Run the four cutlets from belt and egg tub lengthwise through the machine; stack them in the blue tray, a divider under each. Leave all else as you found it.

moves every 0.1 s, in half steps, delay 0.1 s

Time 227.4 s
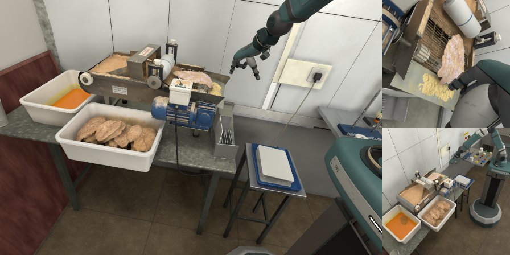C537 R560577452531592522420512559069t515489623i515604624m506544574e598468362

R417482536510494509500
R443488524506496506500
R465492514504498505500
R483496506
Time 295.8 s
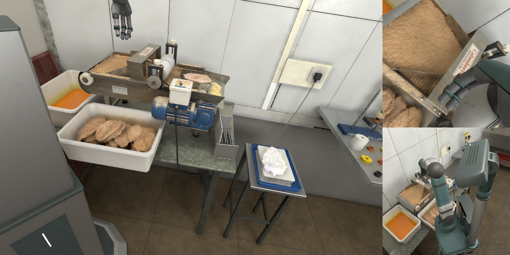C537 R439555458502591458520540589030t515524624i521569625m504569625e390462386

R426490557512492498500
R448494541508494499500
R467496526
R483496512
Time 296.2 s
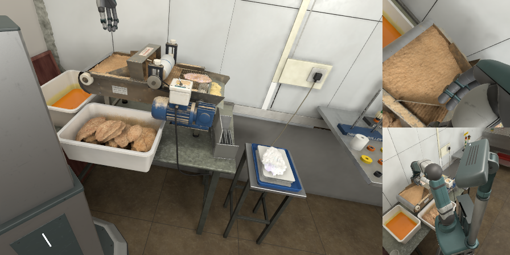C537 R426553468506594465515534593030t515524624i521569625m504569625e385461386

R493498504502500499500
hold
hold
B500500501
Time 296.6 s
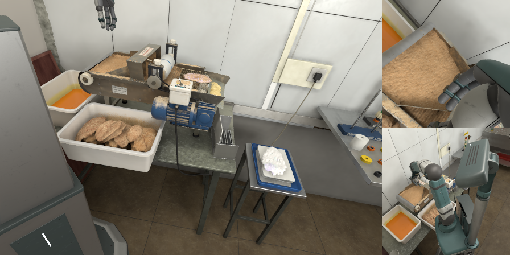C537 R424553469507594466515533593030t515524624i521569625m504569625e385460386

B496500506
B488500516
B479500528
B472499539
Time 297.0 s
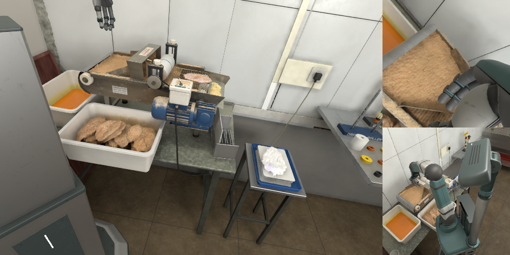C537 R423553469508594466512533594030t515524624i521569625m504569625e385460384

R501500497 B465498549
B458498557
R500500500 B452497563
B449497570
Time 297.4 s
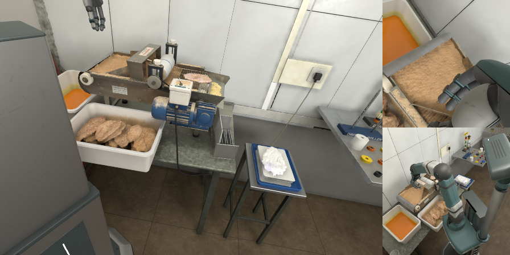C537 R417553462513594468497533594030t515524624i521569625m504569625e392461374

B445496575
B443496577
R500500500 B442496577
B443496577
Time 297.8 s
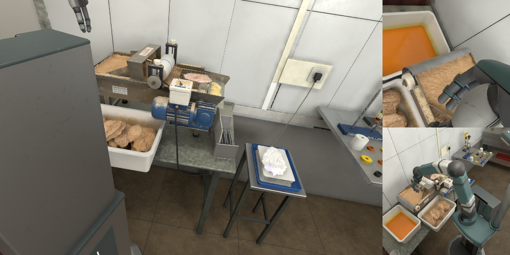C537 R410553452520594472476533591030t515524624i521569625m504569625e405461361

B445496576
B448496570
B452497564
B457497557
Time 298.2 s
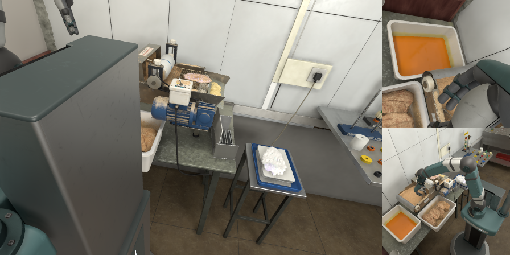C537 R405553440526594477456533584030t515524624i521569625m504569625e421460350

R501500502 B464498549
B471498539
B478499528
B486499517
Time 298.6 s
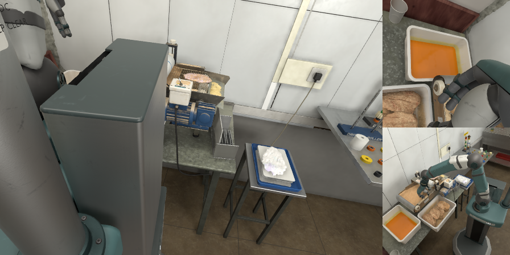C537 R404553432528594481444533576030t515524624i521569625m504569625e434461345

R500500500 B494499507
B496499503
B492499501
B484499501
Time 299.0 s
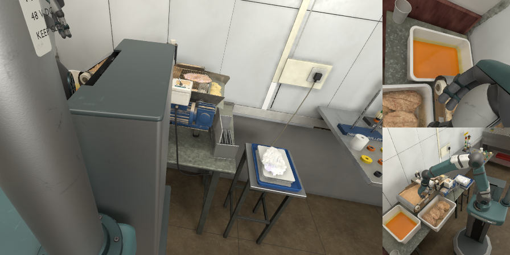C537 R405553431529594481443533575030t515524624i521569625m504569625e437460344

B477499499
B470499497
B464500495
B458500494
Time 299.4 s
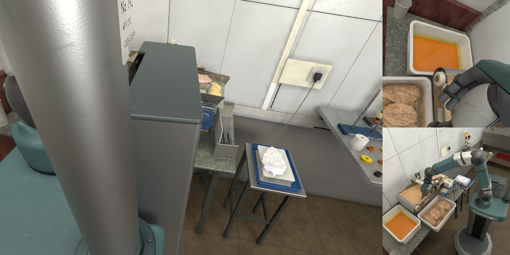C537 R415553431529594481442533575030t515524624i521569625m504569625e446460344

B453500495
B448500496
B443500496
B439500496
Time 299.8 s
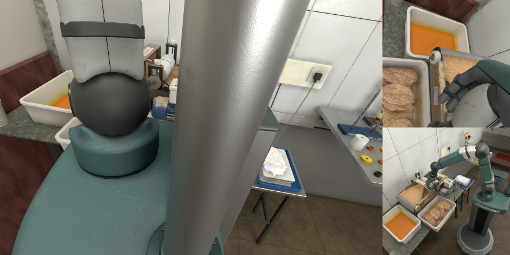C537 R437553431529594481443533575030t515524624i521569625m504569625e466460345

B436500496
B433501496
B430501496
B429501498
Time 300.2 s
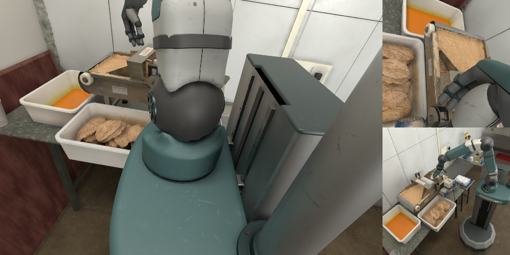C537 R466553432529594481443533576030t515524624i521569625m504569625e494460345

B428501499
B427501499
B427501499
B428501500
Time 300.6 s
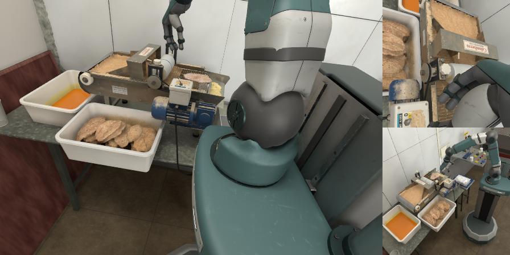C537 R498553433529594481444533576030t515524624i521569625m504569625e526460346

B430500500
B433500501
B435500500
B438500499
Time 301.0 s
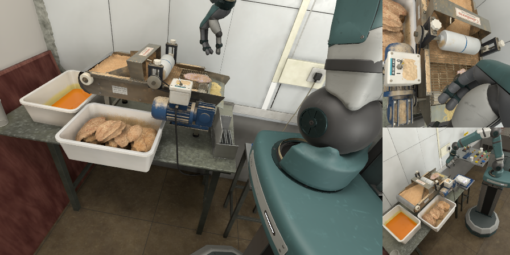C537 R529553433529594481444533576030t515524624i521569625m504569625e557460346

B442500499
R498500501 B447500499
B452500500
B457500500
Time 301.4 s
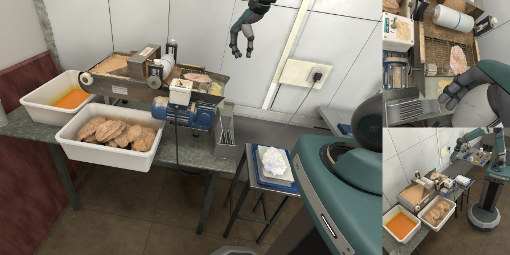C537 R554553433529594481444533576030t515524624i521569625m504569625e582460346

B462500500
B469500499
B475500499
B482500500
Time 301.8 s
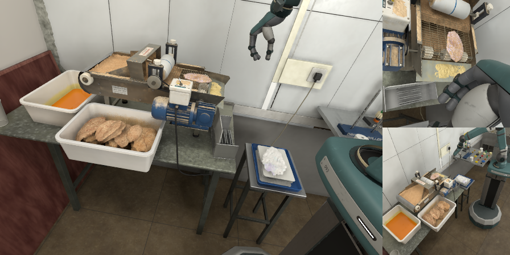C537 R570553433529594481444533576030t515524624i521569625m504569625e599461346

B488500500
hold
hold
hold
